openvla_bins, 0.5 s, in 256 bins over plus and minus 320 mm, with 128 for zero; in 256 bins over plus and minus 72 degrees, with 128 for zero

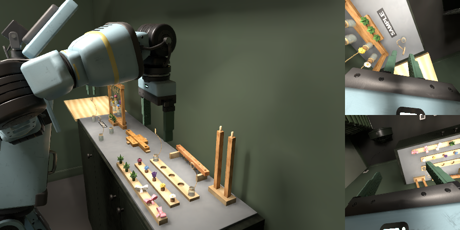R -39 31 649, -1 95 32, -48 -28 83, 110. L -519 -143 1687, 0 95 30, -98 -5 18, 29. Base. Camera 602, 1 -95 -31

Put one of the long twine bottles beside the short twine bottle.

128 128 128 128 128 128 255 126 127 130 128 132 129 66 128 128 128
